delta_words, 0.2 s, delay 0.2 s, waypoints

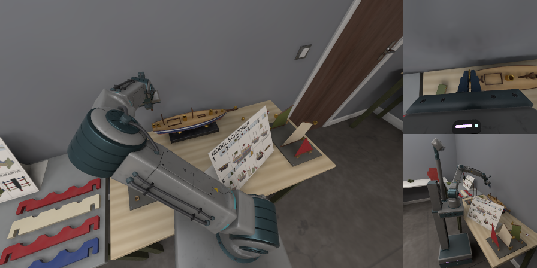R -256 522 612, -16 82 55, 95 -2 31, 5. Base. Head -7 51. Camera 802, 0 78 63, 100 0 0

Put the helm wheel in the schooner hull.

R down 30 close 5 B501500500 E500499
